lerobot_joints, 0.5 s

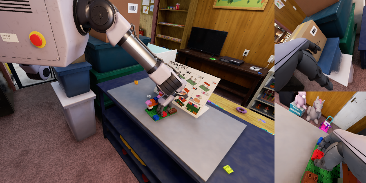R joints -10 49 78 78 -99 -134, 218 -534 43, -2 -1 -100, -54 84 0, 25, tips 15 25 124, 22 65 125, 5 66 125, -12 43 56, -28 40 51. L joints 20 1 131 2 -114 1, 470 275 352, 0 0 -100, -100 0 0, 96, tips 15 12 123, 26 -105 124, 5 -106 125, -16 -106 122, -40 -102 103. Torso joints 700. Base. Camera -486 -376 642, 84 4 -53, 8 -100 5
{"right_j1.pos": -10.4, "right_j2.pos": 49.5, "right_j3.pos": 77.8, "right_j4.pos": 77.6, "right_j5.pos": -98.7, "right_j6.pos": -134.4, "right_grip.pos": 26, "right_thumb_x.pos": 14.6, "right_thumb_y.pos": 25.4, "right_thumb_z.pos": 124.1, "right_index_x.pos": 22.1, "right_index_y.pos": 65.4, "right_index_z.pos": 125.0, "right_middle_x.pos": 5.0, "right_middle_y.pos": 66.1, "right_middle_z.pos": 124.9, "right_ring_x.pos": -11.8, "right_ring_y.pos": 42.8, "right_ring_z.pos": 55.8, "right_little_x.pos": -27.7, "right_little_y.pos": 40.1, "right_little_z.pos": 50.9, "left_j1.pos": 20.4, "left_j2.pos": 1.5, "left_j3.pos": 130.6, "left_j4.pos": 1.6, "left_j5.pos": -114.1, "left_j6.pos": 1.1, "left_grip.pos": 100, "left_thumb_x.pos": 15.0, "left_thumb_y.pos": 12.0, "left_thumb_z.pos": 123.1, "left_index_x.pos": 25.9, "left_index_y.pos": -105.4, "left_index_z.pos": 124.4, "left_middle_x.pos": 5.0, "left_middle_y.pos": -106.2, "left_middle_z.pos": 125.3, "left_ring_x.pos": -16.1, "left_ring_y.pos": -106.3, "left_ring_z.pos": 121.7, "left_little_x.pos": -39.7, "left_little_y.pos": -102.0, "left_little_z.pos": 103.2, "t1.pos": 700.4, "forward.pos": 0.0, "left.pos": 0.0, "turn_left.pos": 0.0}

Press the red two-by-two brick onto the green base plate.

{"right_j1.pos": -10.9, "right_j2.pos": 49.7, "right_j3.pos": 77.8, "right_j4.pos": 77.9, "right_j5.pos": -98.3, "right_j6.pos": -134.7, "right_grip.pos": 11, "right_thumb_x.pos": 19.3, "right_thumb_y.pos": 60.4, "right_thumb_z.pos": 110.0, "right_index_x.pos": 20.2, "right_index_y.pos": 45.9, "right_index_z.pos": 118.0, "right_middle_x.pos": 5.0, "right_middle_y.pos": 48.3, "right_middle_z.pos": 117.2, "right_ring_x.pos": -11.7, "right_ring_y.pos": 42.9, "right_ring_z.pos": 55.7, "right_little_x.pos": -27.5, "right_little_y.pos": 40.2, "right_little_z.pos": 50.9, "left_j1.pos": 20.4, "left_j2.pos": 1.5, "left_j3.pos": 130.7, "left_j4.pos": 1.6, "left_j5.pos": -114.1, "left_j6.pos": 1.1, "left_grip.pos": 100, "left_thumb_x.pos": 15.0, "left_thumb_y.pos": 12.0, "left_thumb_z.pos": 123.1, "left_index_x.pos": 25.9, "left_index_y.pos": -105.4, "left_index_z.pos": 124.4, "left_middle_x.pos": 5.0, "left_middle_y.pos": -106.2, "left_middle_z.pos": 125.3, "left_ring_x.pos": -16.1, "left_ring_y.pos": -106.3, "left_ring_z.pos": 121.7, "left_little_x.pos": -39.7, "left_little_y.pos": -102.0, "left_little_z.pos": 103.2, "t1.pos": 700.3, "forward.pos": -0.1, "left.pos": -0.2, "turn_left.pos": 0.0}
